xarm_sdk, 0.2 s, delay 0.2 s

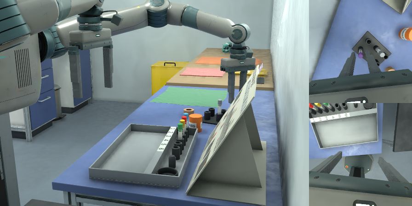R 441 25 230, 0 0 -100, 0 -100 0, 128. L 690 588 89, 0 0 -100, -63 -77 0, 36. Base. Camera 1104 -783 472, -48 84 -27, 87 49 -1
right.set_servo_cartesian([441.3, 24.9, 229.5, 179.9, 0.1, 0.0])
right.set_gripper_position(850)
left.set_servo_cartesian([690.4, 587.9, 89.0, -179.9, 0.1, -39.3])
left.set_gripper_position(236)
base.move(0.0, 0.0, 0.0)

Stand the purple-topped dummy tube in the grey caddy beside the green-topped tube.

right.set_servo_cartesian([441.5, 25.0, 229.5, 179.9, 0.1, 0.0])
left.set_servo_cartesian([690.9, 587.9, 88.4, -179.5, 0.2, -38.8])
left.set_gripper_position(44)
